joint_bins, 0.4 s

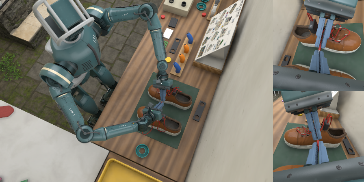R joints 71 35 -86 77 -43 38 -100, 568 -25 130, 18 88 -44, 91 3 42, 6. L joints 115 15 -146 90 -159 -9 58, 565 12 133, 35 -62 -71, -91 -3 -42, 2. Torso joints 395. Base. Camera 676 -530 1392, -20 38 -90, 90 43 -2

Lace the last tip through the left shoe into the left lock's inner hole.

128 128 128 128 128 128 128 0 128 128 128 128 128 128 128 28 128 128 128 128
